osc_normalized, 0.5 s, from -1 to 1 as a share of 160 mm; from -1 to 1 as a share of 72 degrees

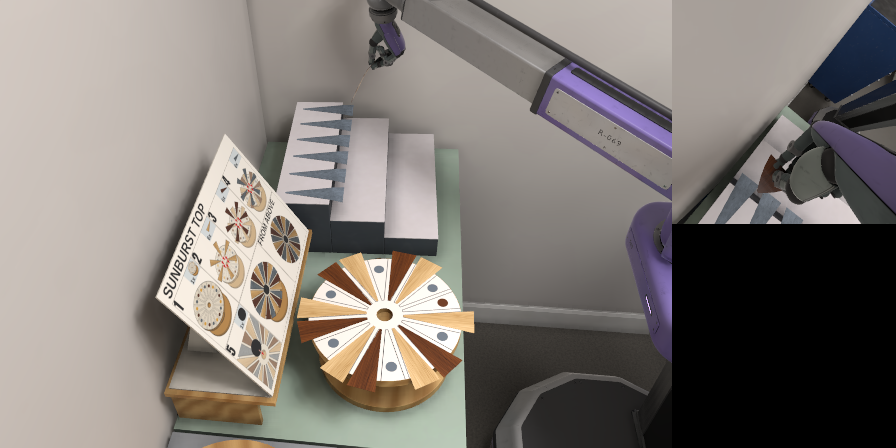R 688 -535 310, 55 -6 -84, -84 -8 -54, 0, tips 15 43 122, 23 57 122, 4 50 123, -8 28 65, -17 31 56. Base. Camera 573 867 1109, 12 -71 -69, -99 -13 -4

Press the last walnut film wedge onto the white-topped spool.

[-0.006, 0.003, 0.006, 0.000, 0.000, 0.000, 1.00, -0.007, -0.004, 0.000, 0.000, 0.000, 0.000, 0.000, 0.000, 0.000, 0.000, 0.000, 0.000, 0.000, 0.000, 0.000, -0.266, 0.349, 0.000]
